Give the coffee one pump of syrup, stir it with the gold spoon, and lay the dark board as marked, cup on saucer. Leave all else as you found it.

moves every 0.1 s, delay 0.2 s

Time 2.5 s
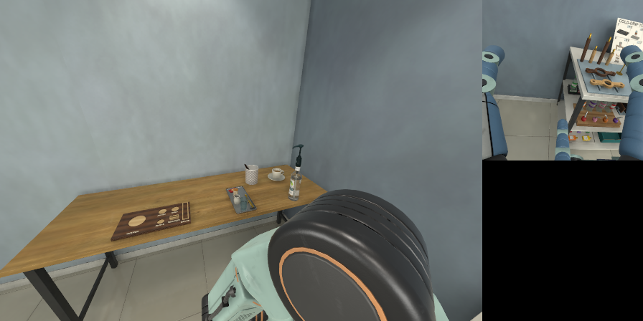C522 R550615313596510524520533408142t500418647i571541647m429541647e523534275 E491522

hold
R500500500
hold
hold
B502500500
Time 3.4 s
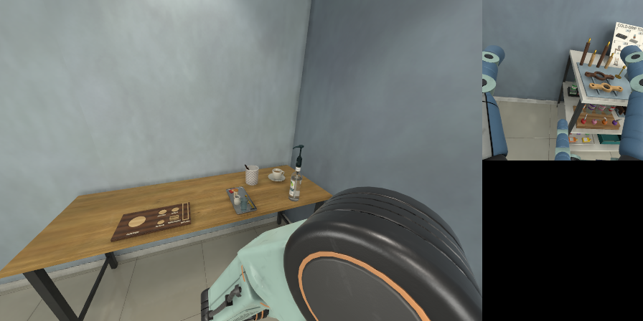C522 R550611313597509524520533408142t500418647i571541647m429541647e526532272 E491522

B534499506
B540499506
B546499507
B552499508
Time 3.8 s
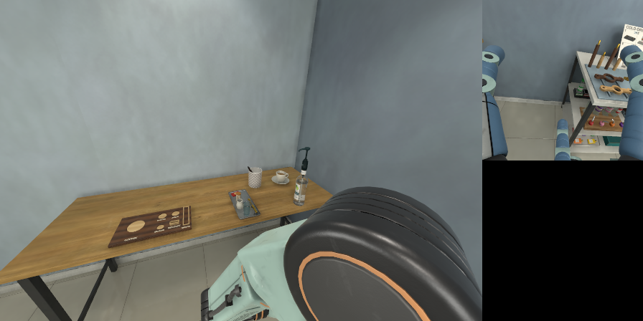C522 R550611313597510524520533408142t500418647i571541647m429541647e526531270 E491522

B557499508
B561499509
B565499510
B568499511
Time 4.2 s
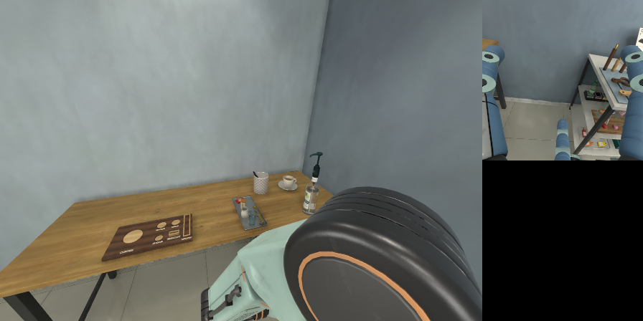C522 R550611313597510524520533408142t500418647i571541647m429541647e526531269 E491522

B570499511
B570499511
B572499511
B571499511
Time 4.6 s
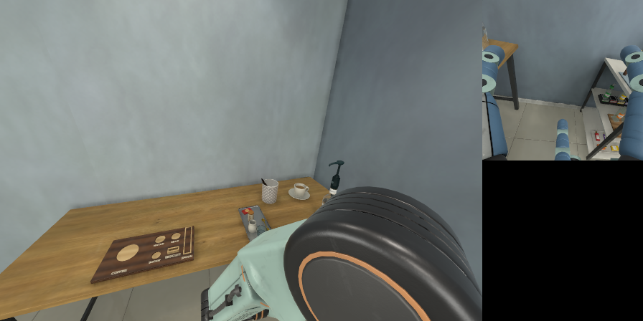C522 R550611313597510524520533408142t500418647i571541647m429541647e527531268 E491522

B572499511
B571499511
B567499510
B565499510
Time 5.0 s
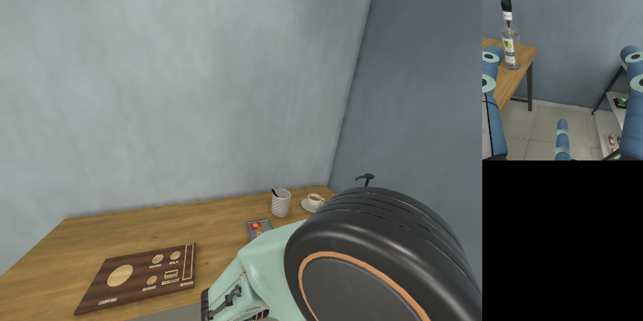C522 R550611313597510524520533408142t500418647i571541647m429541647e527531268 E491522

B562499510
B558499509
B553499508
B549499507
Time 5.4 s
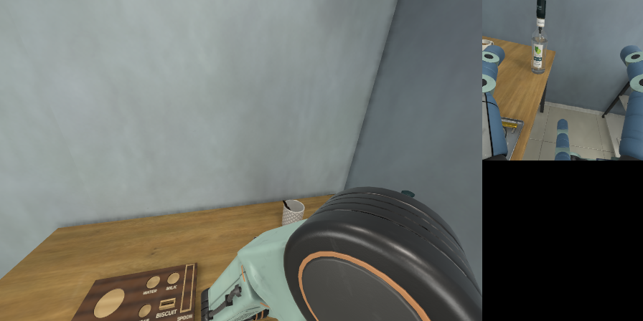C522 R550611313597510524520533408142t500418647i571541647m429541647e527531268 E491522

B543499506
B537500506
B531500505
B524499504
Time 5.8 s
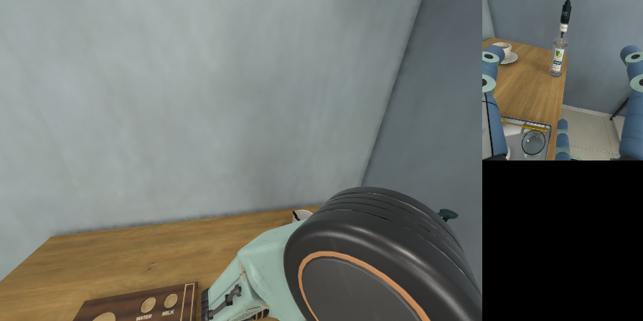C522 R550611313597510524520533408142t500418647i571541647m429541647e526531270 E491522

B517499503
B509500501
hold
hold
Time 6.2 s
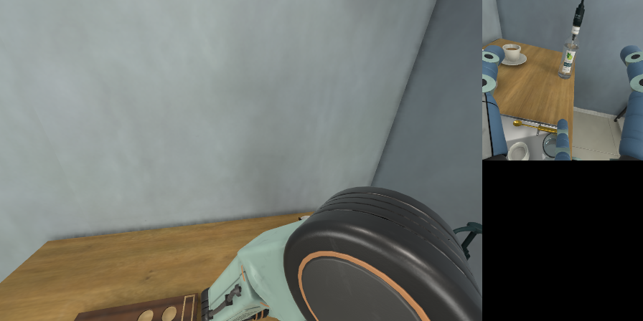C522 R550611313597510524520533408142t500418647i571541647m429541647e526531271 E491522

hold
hold
hold
hold
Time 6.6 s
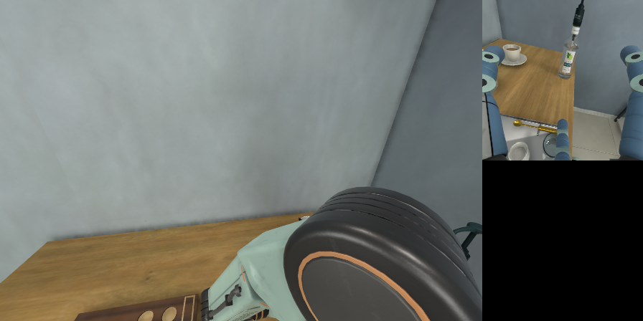C522 R550611313597510524520533408142t500418647i571541647m429541647e526532272 E491522

hold
E492512
E477537
E460564
E451577
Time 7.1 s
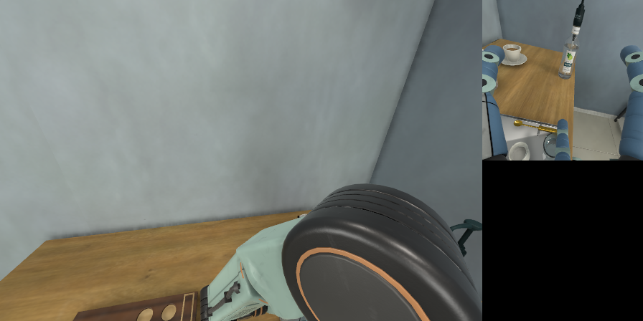C524 R549611314596510526521533408142t500418647i571541647m429541647e525531272 E490524

E457567
hold
hold
hold
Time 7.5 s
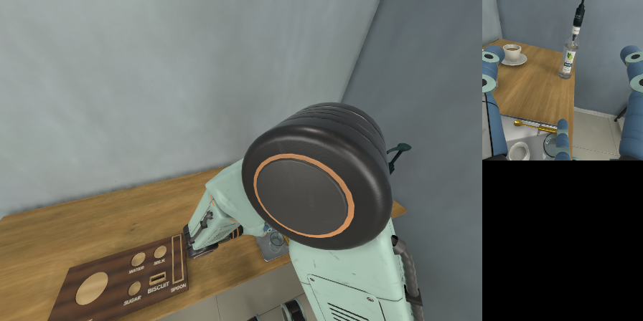C541 R532604323590510543538533414142t500418647i571541647m429541647e516524278 E480541

hold
hold
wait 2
R504499503499499506500t500505500i496498500m504498500
R510498507498498514500
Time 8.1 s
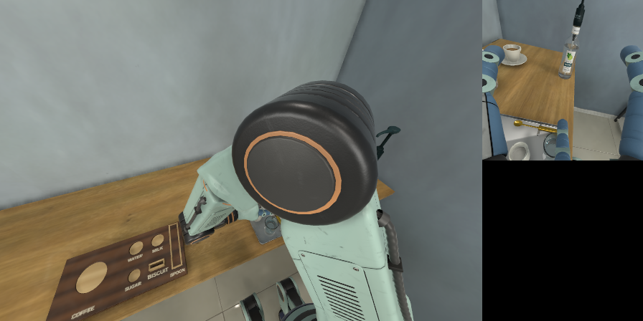C543 R529603324589510545540533415142t500418647i571541647m429541647e515523279 E478543

R518497511495498523500t500504500i496498500m504498500
R523497516493498530500t500507502i490494503m510494503
R529498522492499535500t500501500i499500500m501500500
R533499527492500537500t500508502i489494503m511494503
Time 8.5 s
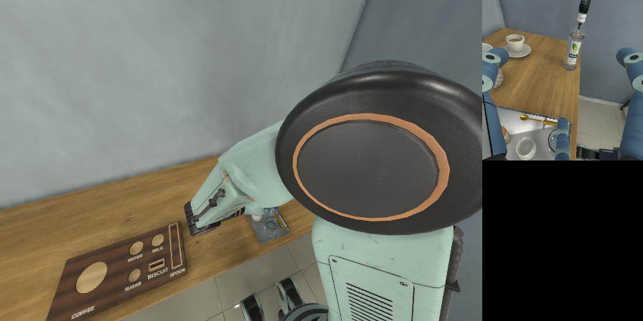C543 R533603327584528546535537414138t500423647i567539647m433539647e527517273 E478543

R537499534493502537500t500497499i503502499m497502499
R539500539494504535500i504502498m496502498
R540503546495506530500
R542505551497507525500
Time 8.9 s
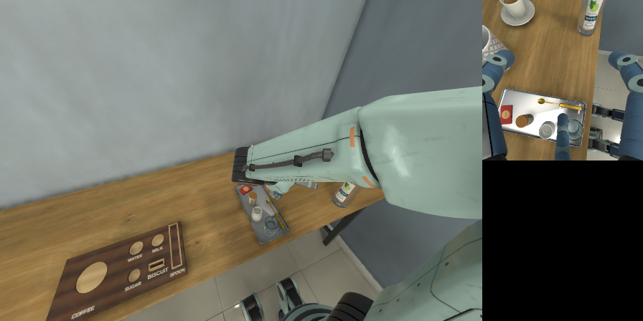C543 R546605338557572539513539409123t500429648i559535649m441535649e549510254 E478543

R543508554499508520500
R542510554501509515500
R540512554503510512500
R537513553505510509500
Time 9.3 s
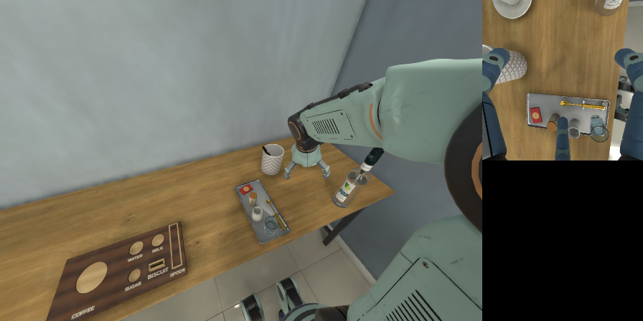C543 R563607358529591530489535407136t500424647i565538647m435538647e545511262 E478543

R535515553505510508500
R534516554504510508500
R534517556503510509500
R531518555503510509500
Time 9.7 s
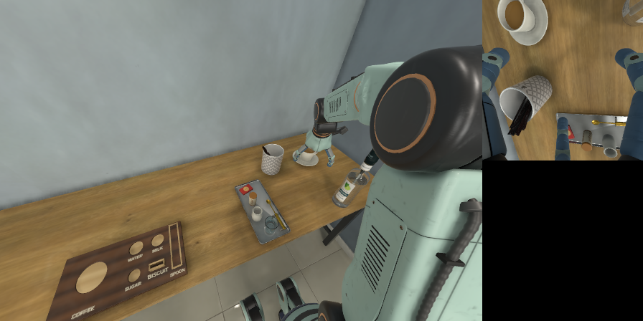C543 R579612382519593532470537412136t500423647i566538647m434538647e550518285 E478543

R528519557501510509500
R524521558499510509500
R518521554498509508500
R511520547498508507500
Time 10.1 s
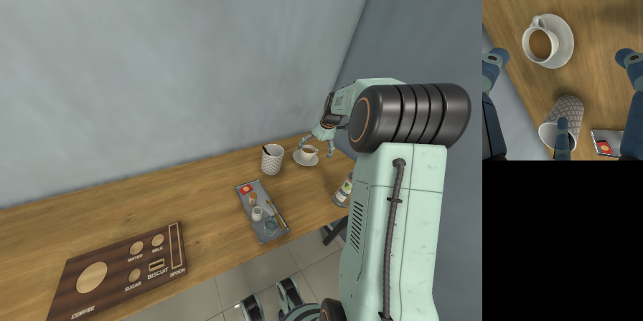C543 R593618406511594533453534419136t500423647i566538647m434538647e560534307 E478543

R507520537498506506500
R504520524498504504500
R503517514
R501510506
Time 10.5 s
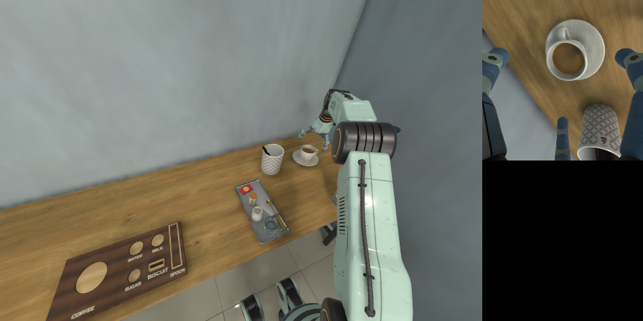C543 R599625426505596528440526424136t500423647i566538647m434538647e570560326 E478543

hold
hold
hold
R499507501t500510500i492495500m508495500
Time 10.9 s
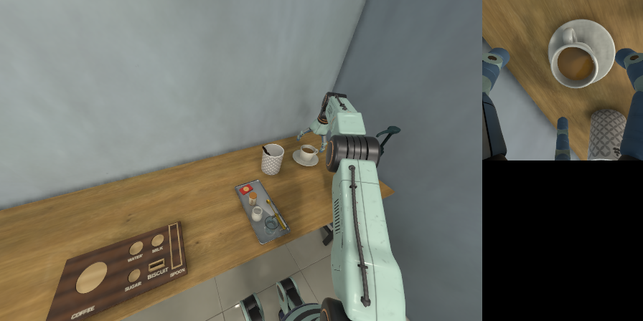C543 R600630430504596527439524425136t500423647i566538647m434538647e572570330 E478543

R498515502t500513500i490494500m511494500
R498523502i490494500m510494500
R499527501t500506500i496498500m504498500
R499529501t500504500i496497500m504497500
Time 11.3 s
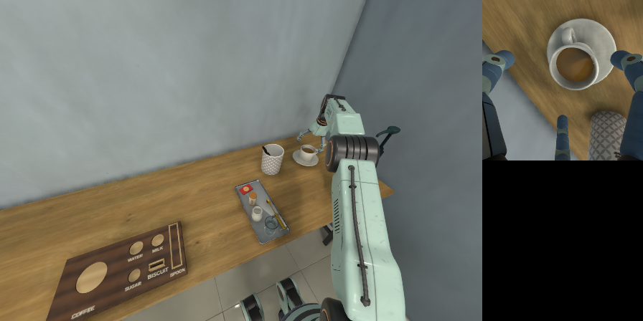C543 R599633430504596527439524425120t500432647i559534647m441534647e572570330 E478543

R500529500t500504500i496498500m504498500
R500526500t500498500i493496500m507496500
R500522500t500511500i478488499m522488499
R500515500t500502500i495497500m505497500
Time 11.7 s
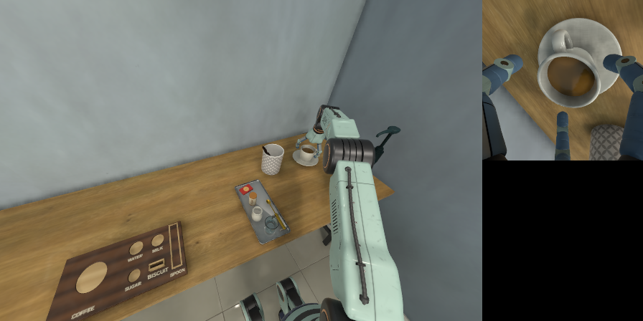C543 R599645431504596527439524425106t500439647i553530647m447530647e572573331 E478543

R500509500i505503500m495503500
R500504500i511506500m488507500
Rm493504500
hold
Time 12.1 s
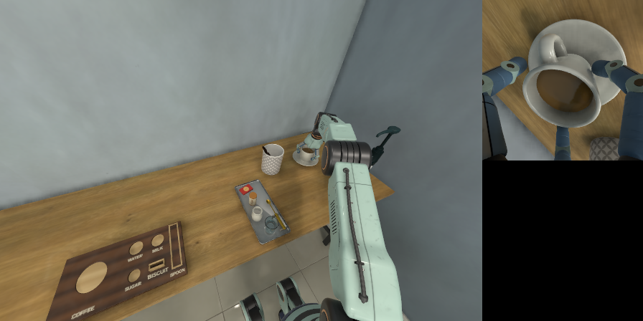C543 R599652431504596527439524425090t500443647i544526647m456526647e572576332 E478543

hold
R500501500t500508500i495497500m505497500
Rt500513500i489494500m510494500
Rm510494500
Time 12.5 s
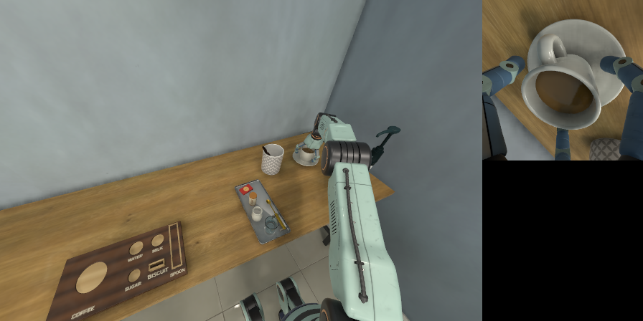C543 R599653431504596527439524425101t500441647i551529647m449529647e572576332 E478543

Ri490494500m510494500
Rt500499500i496497500m504497500
Ri496497500m504497500
Rt500503499i498499499m502499499
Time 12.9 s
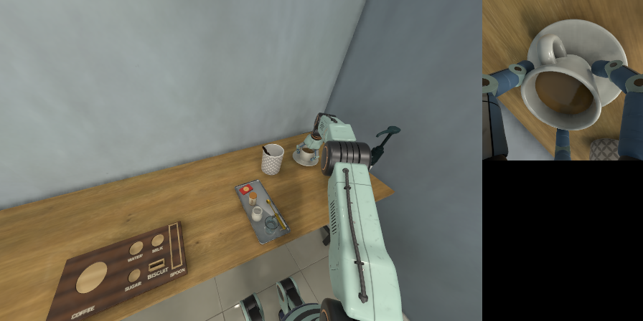C543 R599653431504596527439524425077t500453647i540523647m460523647e572576332 E478543

Rt500508499i493497499m507497499
Rt500511498i489494498m511495498
Ri488493498m512494498
R500499500m512493498
